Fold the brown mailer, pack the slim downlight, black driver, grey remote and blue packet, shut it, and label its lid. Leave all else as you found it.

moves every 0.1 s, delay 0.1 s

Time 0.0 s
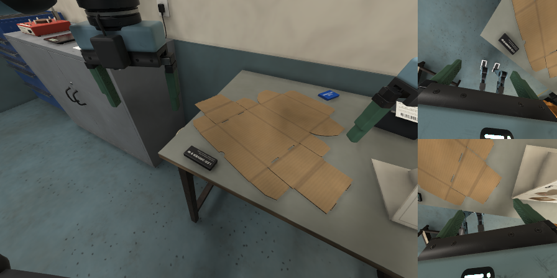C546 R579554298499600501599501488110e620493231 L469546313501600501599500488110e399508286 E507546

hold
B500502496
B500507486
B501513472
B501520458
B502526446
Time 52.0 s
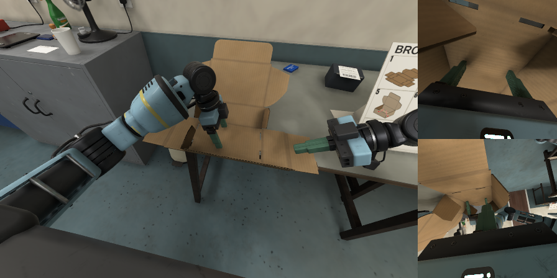C549 R557587306420557519484511402000e636565225 L511603340533594493523499597089e433578303 E511549

R487527468503497499500
R480536491
R484529503
R494512503
R500502501
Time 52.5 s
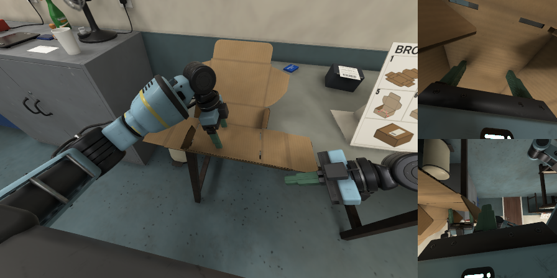C549 R550600296420557519488515402000e636569221 L511603340533594493523499597089e433578303 E511549

hold
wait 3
R501500502
hold
hold
R500501501
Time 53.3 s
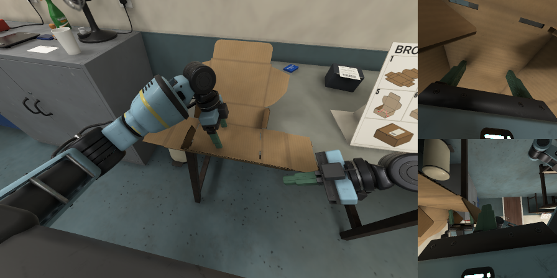C549 R550600296420557519488515402000e636569221 L511603340533594493523499597089e433578303 E511549

hold
R500498506501499500524
R499492517506495499500
R495488524510492499540e492503523
R489490522510493502540
R483493517510494505540
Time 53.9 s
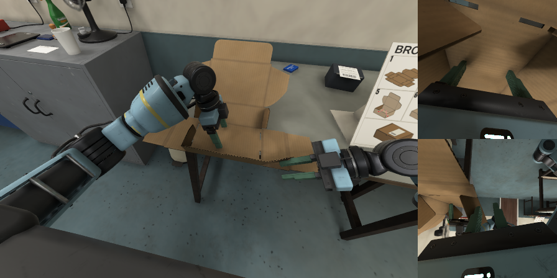C549 R548596304419555518496527404040e633571228 L511603340533594493523499597089e433578303 E511549

R476496513510496508500
R471499511508497509504
R468501507504498506500
R471502504501500502460
R482504499
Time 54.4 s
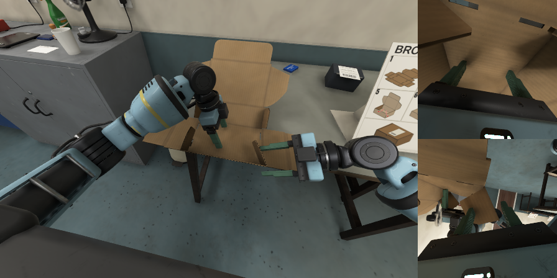C549 R533596309412544520498537407045e626579236 L511603340533594493523499597089e433578303 E511549

R492504497500500500460
R497502499500500501490
R500500502500500500492
R500500502499500500490
R500501502499500500514
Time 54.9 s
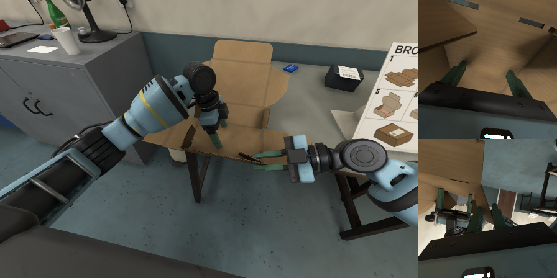C549 R532596308412544520497537407015e626579236 L511603340533594493523499597089e433578303 E511549

R500501501
hold
hold
R506499499
R518494497
